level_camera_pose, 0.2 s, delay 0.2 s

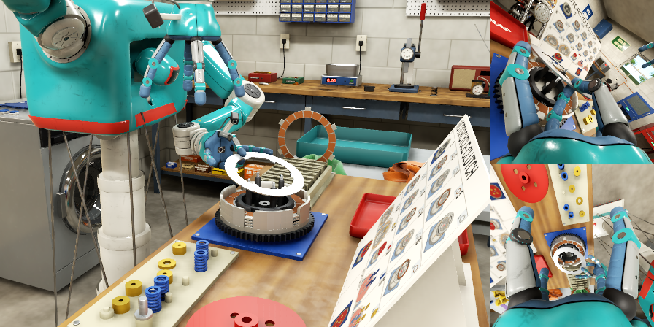R -78 92 719, -1 100 0, -24 -1 97, 126, tips 0 -73 123, 72 0 123, 0 72 123, -72 0 123. L -3 258 944, 62 -1 -78, 1 -100 1, 0, tips 0 7 123, 76 0 121, 0 -3 120, -75 0 122. Base. Camera 1242, 0 28 96, 100 -2 0
R480523430499600500476499597126t500500500i500500500m500500500r500500500 L499564486562499422501400501000t500500500i500500500m500500500r500500500 B500500500

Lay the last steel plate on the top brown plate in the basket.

L500569484557499418500400501000t500472475m500529474
